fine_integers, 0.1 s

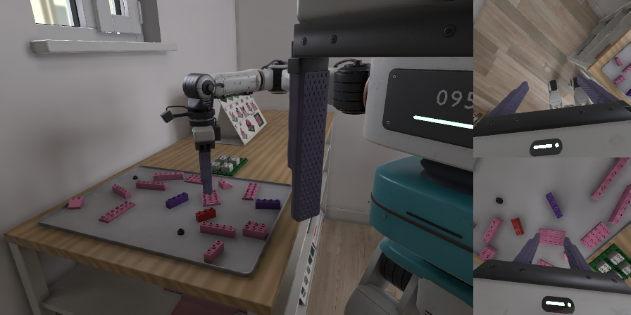R 314 -481 52, -1 -1 -100, -31 -95 1, 63. L 428 104 263, 0 0 -100, 0 -100 0, 128. Base. Camera 582 201 386, -44 -83 -34, -88 48 -3
31363,-48115,5222,30959,-4931,-74,6251,42840,10396,26340,-31415,0,-16,12800,0,0,0

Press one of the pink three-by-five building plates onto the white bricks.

31410,-47988,5019,31021,-4848,23,6251,42818,10401,26346,-31420,-4,-11,12800,-1,-3,-3
